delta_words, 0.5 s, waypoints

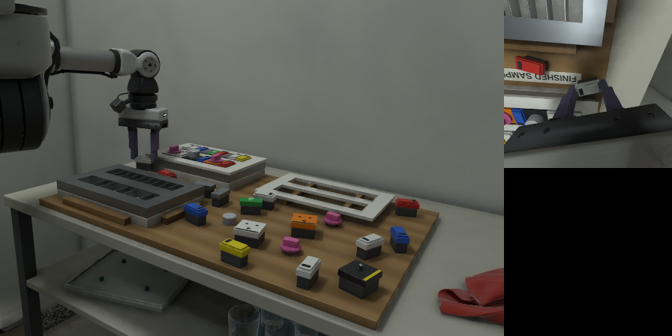R -258 274 1041, 0 100 0, -97 0 25, 44. Base. Camera 339, 1 27 96, 100 -5 0

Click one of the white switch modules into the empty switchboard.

R left 15 up 51 near 51 ccw 30 close 10 B500500500
